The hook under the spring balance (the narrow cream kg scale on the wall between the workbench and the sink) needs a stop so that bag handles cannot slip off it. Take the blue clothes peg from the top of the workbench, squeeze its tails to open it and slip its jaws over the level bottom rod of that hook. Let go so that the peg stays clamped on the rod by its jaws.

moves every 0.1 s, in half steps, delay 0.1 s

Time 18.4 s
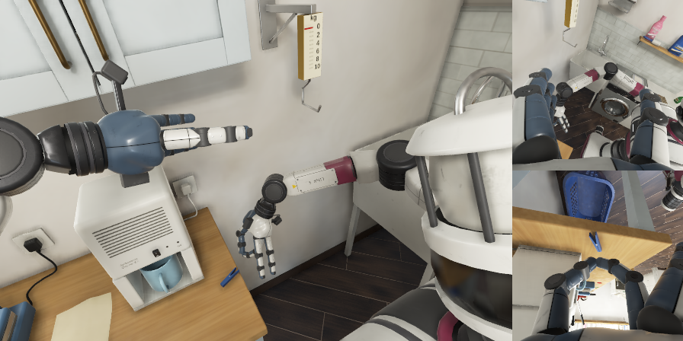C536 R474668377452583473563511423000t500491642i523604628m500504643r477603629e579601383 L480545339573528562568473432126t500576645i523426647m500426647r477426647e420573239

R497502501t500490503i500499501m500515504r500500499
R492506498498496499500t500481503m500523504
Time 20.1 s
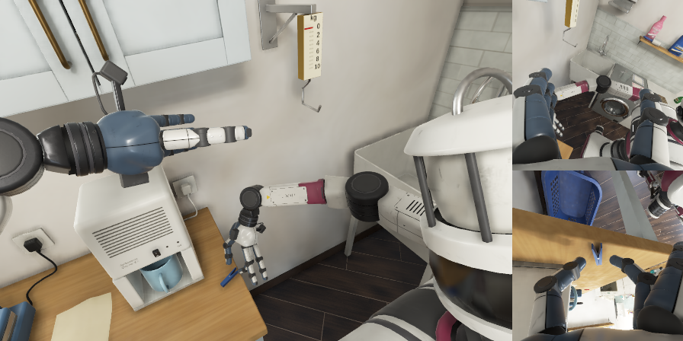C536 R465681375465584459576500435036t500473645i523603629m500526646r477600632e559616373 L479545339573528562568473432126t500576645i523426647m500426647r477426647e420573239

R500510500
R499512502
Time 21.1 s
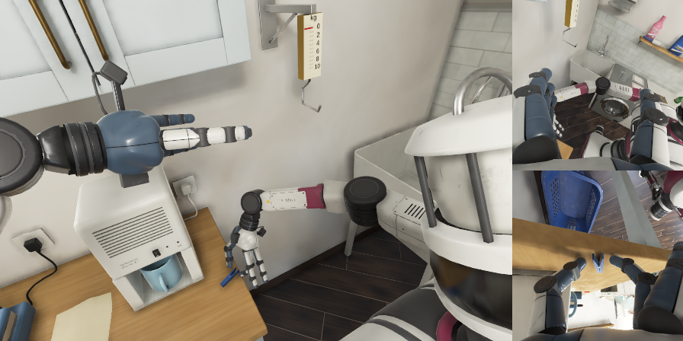C536 R465686376464584459576500435035t500473645i523603629m500526646r477600632e558619372 L480545339573528562568473432126t500576645i523426647m500426647r477426647e420573239

hold
Rt500499500
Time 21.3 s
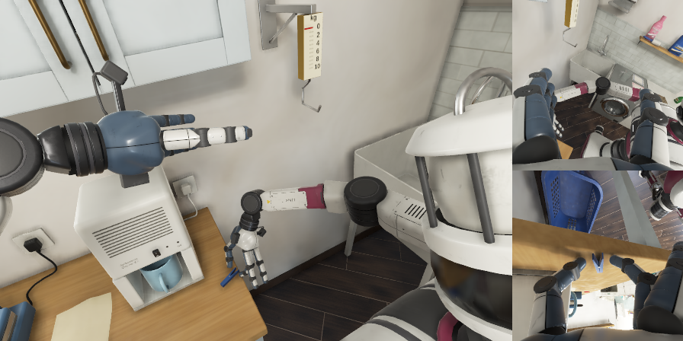C536 R465686376464584459576500435036t500473645i523603629m500526646r477600632e558619372 L479545339573528562568473432126t500576645i523426647m500426647r477426647e420573239

hold
hold
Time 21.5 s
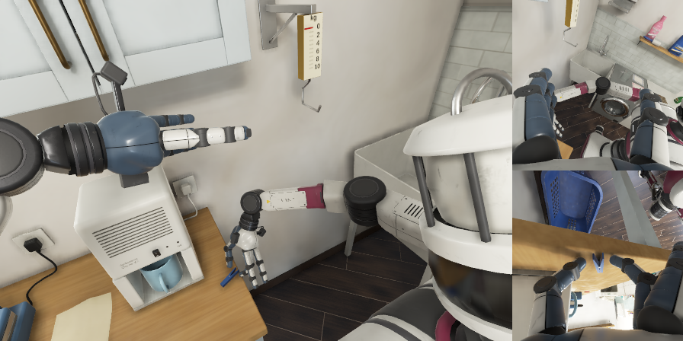C536 R465686376464584459576500435036t500473645i523603629m500526646r477600632e558619372 L479545339573528562568473432126t500576645i523426647m500426647r477426647e420574239

hold
Rt500504500m500496500r500503497
R500502500
Rt500504500m500495500
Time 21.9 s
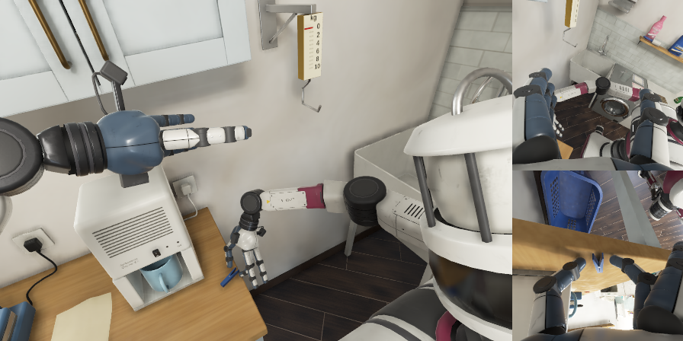C536 R465686376464584459576500435035t500473645i523603629m500526646r477600632e558619372 L479545339573528562568473432126t500576645i523426647m500426647r477426647e420573239

R501504498t500504500m500496500
Rt500504500m500496500
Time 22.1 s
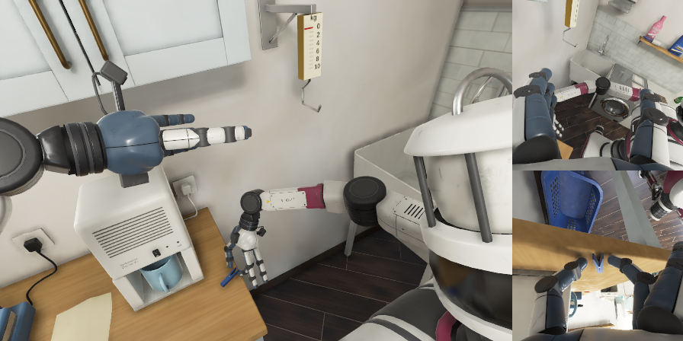C536 R465686376464584459576500435030t500475645i523603629m500523646r477599632e558619372 L479545339573528562568473432126t500576645i523426647m500426647r477426647e420573239

Rt500504500m500496500
Rt500505500m500496500
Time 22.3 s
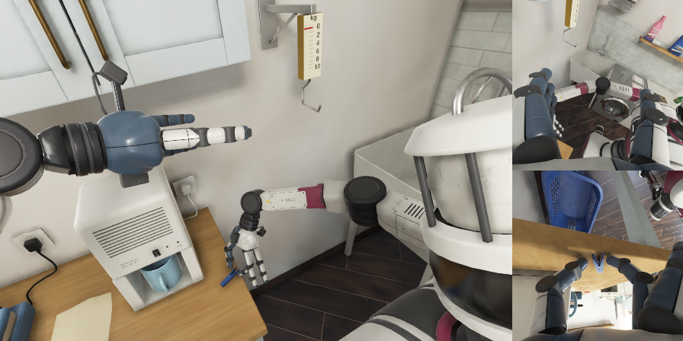C536 R465686376464584459576500435027t500476645i523603629m500520646r477599632e558619372 L480545339573528562568473432126t500576645i523426647m500426647r477426647e420573239

Rm500496500
Rt500505500m500496500
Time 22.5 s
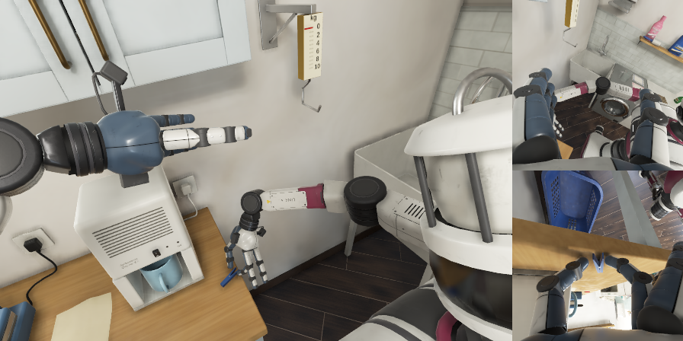C536 R465686376464584459576501435023t500477645i523603629m500518646r477599632e558619372 L479545339573528562568473432126t500576645i523426647m500426647r477426647e420573239

Rt500505500m500496500
Rt500505500m500496500
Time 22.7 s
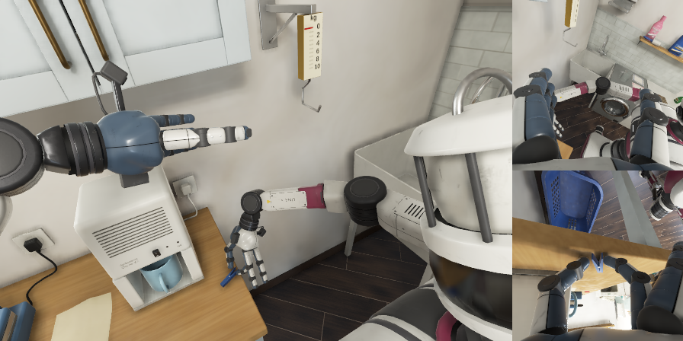C536 R465686376464584459576501435020t500479645i523603629m500516646r477599632e558619372 L479545339573528562568473432126t500576645i523426647m500426647r477426647e420573239

Rt500506500m500496500
Rt500506500m500495500
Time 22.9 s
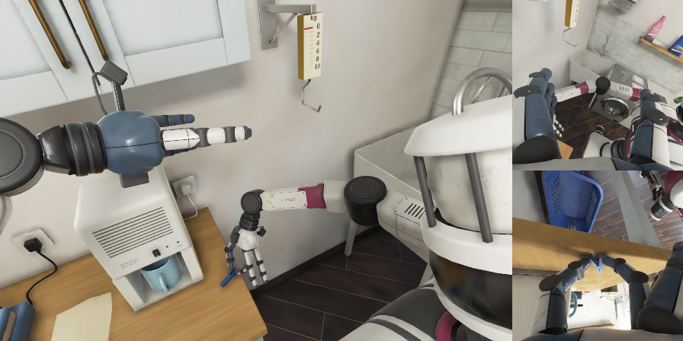C536 R465685376464584459576501435016t500480645i523603629m500514646r477599632e558619372 L479545339573528562568473432126t500576645i523426647m500426647r477426647e420573239

Rt500506498m500493497r500503497
R501506498t500516493i500496504m500477488r500501499
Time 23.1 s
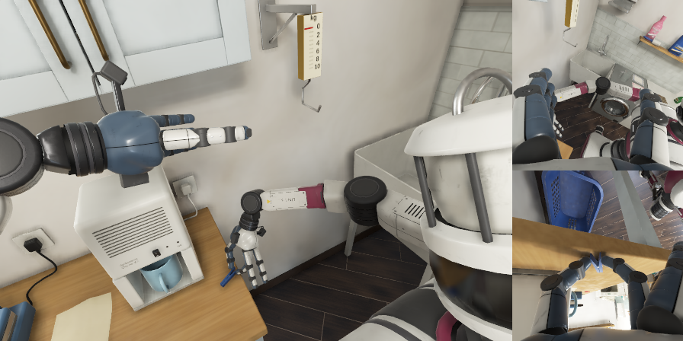C536 R465685376464584459576501435014t500481646i523603629m500513647r477599632e558618372 L479545339573528562568473432126t500576645i523426647m500426647r477426647e420573239

Rt500526487i500494505m500464477r500498502
Rt500528484i500494505m500463474r500495504
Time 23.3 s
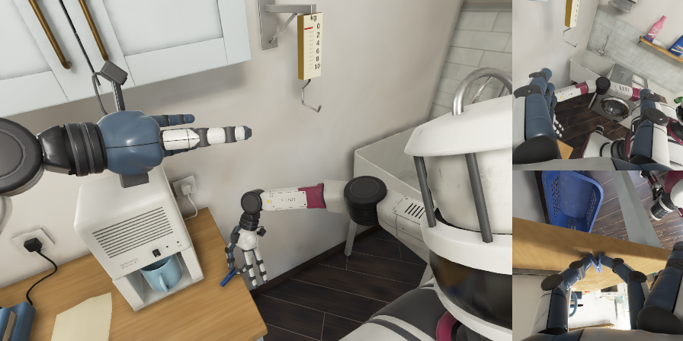C536 R465685376464584459576501435011t500482645i523602630m500511646r477598633e558619372 L479545339573528562568473432126t500576645i523426647m500426647r477426647e420573239

Rt500526486i500494505m500469479r500495504
Ri500494505r500495504
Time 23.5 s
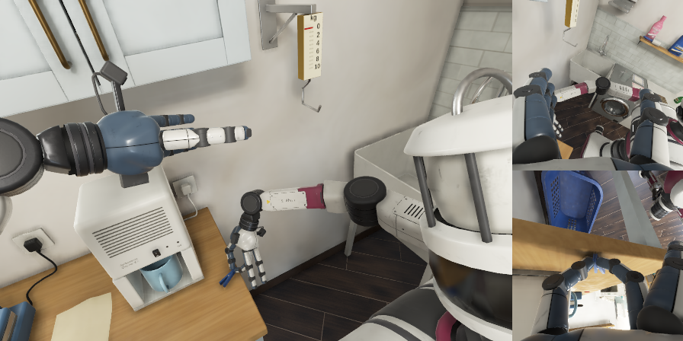C536 R465686376464584459576500435001t500486643i523598633m500505643r477596635e558619372 L479545339573528562568473432126t500576645i523426647m500426647r477426647e420573239

Ri500493505m500468479r500495503
hold
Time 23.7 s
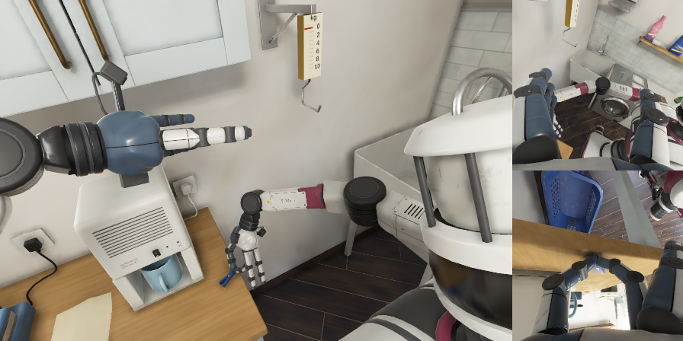C536 R465686376464584459576500435001t500487643i523595636m500505644r477593637e558619372 L479545339573528562568473432126t500576645i523426647m500426647r477426647e420573239

Ri500507494m500468478r500508494
Rr500512491
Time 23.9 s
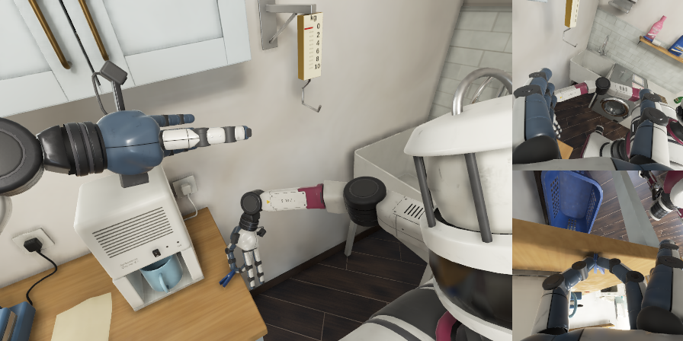C536 R465686376464584459576500435001t500487643i523590639m500506644r477589640e558619372 L479545339573528562568473432126t500576645i523426647m500426647r477426647e420573239

Ri500511491r500511491
Ri500508494r500507494
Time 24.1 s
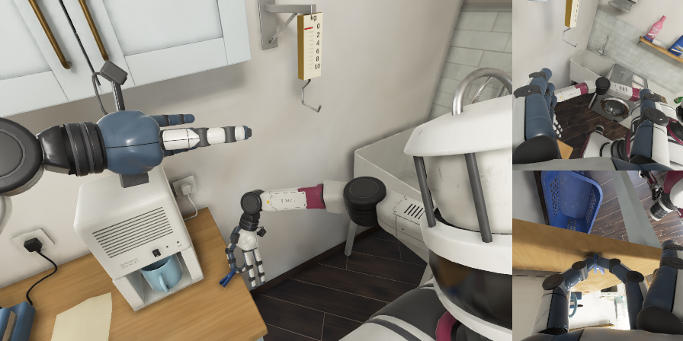C536 R465686376464584459576500435001t500487643i523596635m500506644r477596635e558619372 L479545339573528562568473432126t500576645i523426647m500426647r477426647e420573239

Rr500505495
hold
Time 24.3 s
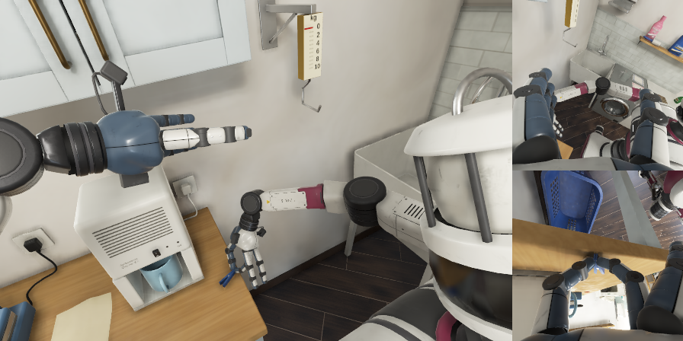C536 R465686376464584459576500435001t500487643i523601630m500506644r477600632e558619372 L479545339573528562568473432126t500576645i523426647m500426647r477426647e420573239

hold
hold
